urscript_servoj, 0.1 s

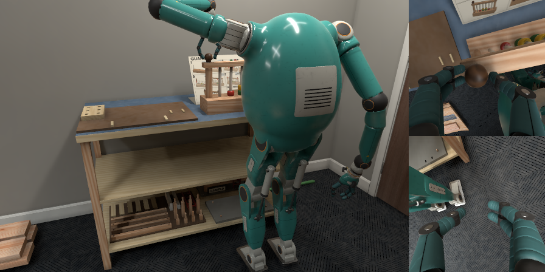R joints -33 18 -15 52 136 -15 -14, -98 -324 413, 30 13 -94, -24 -95 -21, 39, tips 0 -29 145, 12 28 147, -12 28 147. L joints 105 82 -74 125 113 -91 138, 343 227 1093, 1 0 -100, -31 -95 0, 42, tips 0 31 146, 12 -29 146, -12 -29 146. Torso joints 485. Base. Camera -1053 707 1237, 89 -29 -37, -31 -95 -1
servoj([-0.5736, 0.3056, -0.2590, 0.8996, 2.3770, -0.2556, -0.2505]) # right
rq_move(175) # right
set_thumb([0.000, -0.029, 0.145]) # right
set_index([0.012, 0.028, 0.147]) # right
set_middle([-0.012, 0.028, 0.147]) # right
servoj([1.8251, 1.4321, -1.2936, 2.1785, 1.9720, -1.5852, 2.4043]) # left
rq_move(169) # left
set_thumb([0.000, 0.031, 0.146]) # left
set_index([0.012, -0.029, 0.146]) # left
set_middle([-0.012, -0.029, 0.146]) # left
set_torso([0.485])
set_base([0.000, 0.000, 0.0000])

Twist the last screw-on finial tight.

servoj([-0.5737, 0.3055, -0.2588, 0.9004, 2.3770, -0.2553, -0.2507]) # right
set_index([0.012, 0.028, 0.146]) # right
set_middle([-0.012, 0.028, 0.146]) # right
servoj([1.8421, 1.4378, -1.3168, 2.1767, 1.9797, -1.5728, 2.7954]) # left
rq_move(184) # left
set_thumb([0.000, 0.026, 0.146]) # left
set_index([0.012, -0.025, 0.146]) # left
set_middle([-0.012, -0.025, 0.146]) # left
